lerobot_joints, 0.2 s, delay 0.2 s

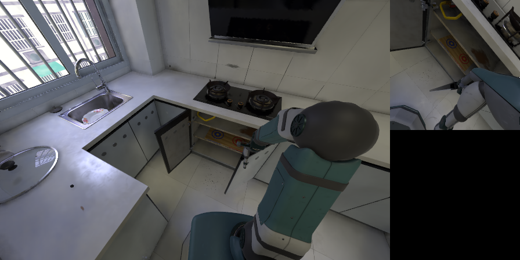R joints 12 17 128 21 0, 446 -64 770, -38 8 -92, 90 -19 -39, 83, tips 15 -12 123, 21 42 63, 3 130 121. Torso joints 480. Base. Head 6 46. Camera 20 181 1434, 69 7 -72, 10 -100 0
{"j1.pos": 11.6, "j2.pos": 17.2, "j3.pos": 128.3, "j4.pos": 20.7, "j5.pos": 0.4, "grip.pos": 87, "thumb_x.pos": 15.2, "thumb_y.pos": -12.2, "thumb_z.pos": 123.0, "index_x.pos": 20.9, "index_y.pos": 42.0, "index_z.pos": 63.1, "middle_x.pos": 3.5, "middle_y.pos": 130.0, "middle_z.pos": 120.6, "t1.pos": 480.3, "forward.pos": 0.0, "left.pos": 0.0, "turn_left.pos": 0.0, "pan.pos": 5.7, "tilt.pos": 45.8}

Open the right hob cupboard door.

{"j1.pos": 25.1, "j2.pos": 10.0, "j3.pos": 138.6, "j4.pos": 18.9, "j5.pos": 0.1, "grip.pos": 87, "thumb_x.pos": 15.0, "thumb_y.pos": -12.0, "thumb_z.pos": 123.1, "index_x.pos": 21.0, "index_y.pos": 42.0, "index_z.pos": 63.1, "middle_x.pos": 3.0, "middle_y.pos": 129.1, "middle_z.pos": 121.1, "t1.pos": 480.3, "forward.pos": 0.0, "left.pos": 0.0, "turn_left.pos": 0.0, "pan.pos": 5.5, "tilt.pos": 45.9}
